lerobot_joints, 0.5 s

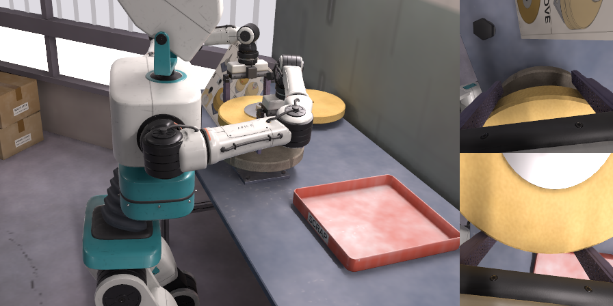R joints 93 -9 -81 71 -88 95 161, 416 135 157, -1 7 -100, 98 18 0, 128. L joints 98 85 -85 113 99 -98 -50, 368 403 161, 2 -7 -100, 98 18 0, 128. Torso joints 326. Base. Camera -16 -1301 913, 17 87 -47, 98 -17 4
{"right_j1.pos": 93.2, "right_j2.pos": -9.2, "right_j3.pos": -81.3, "right_j4.pos": 71.3, "right_j5.pos": -88.2, "right_j6.pos": 95.0, "right_j7.pos": 160.5, "right_grip.pos": 100, "left_j1.pos": 97.5, "left_j2.pos": 84.7, "left_j3.pos": -84.8, "left_j4.pos": 113.5, "left_j5.pos": 98.9, "left_j6.pos": -98.5, "left_j7.pos": -49.9, "left_grip.pos": 100, "t1.pos": 325.5, "forward.pos": 0.0, "left.pos": 0.0, "turn_left.pos": 0.0}

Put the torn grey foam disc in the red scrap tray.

{"right_j1.pos": 89.4, "right_j2.pos": -11.7, "right_j3.pos": -84.4, "right_j4.pos": 65.6, "right_j5.pos": -90.4, "right_j6.pos": 90.8, "right_j7.pos": 149.8, "right_grip.pos": 100, "left_j1.pos": 92.6, "left_j2.pos": 88.2, "left_j3.pos": -87.4, "left_j4.pos": 119.7, "left_j5.pos": 95.7, "left_j6.pos": -90.7, "left_j7.pos": -40.6, "left_grip.pos": 100, "t1.pos": 325.6, "forward.pos": 0.0, "left.pos": 0.0, "turn_left.pos": 0.0}
